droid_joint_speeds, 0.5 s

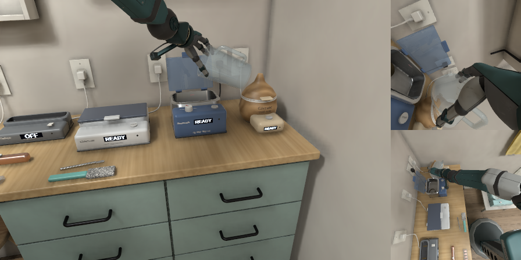R joints -46 60 67 -12 -31, 626 587 1019, 58 15 -80, 28 89 37, 96, tips 15 -14 122, 22 103 125, 4 100 126. Torso joints 710. Camera 455 -226 1198, 13 88 -46, 99 -17 -4

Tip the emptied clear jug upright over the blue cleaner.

[0.07, -0.16, 0.07, 0.30, 0.84, 0.12, 0.000, 0.000, 0.000, 0.000, 0.000, 0.000, 0.000, 0.000, 0.000, 0.000]
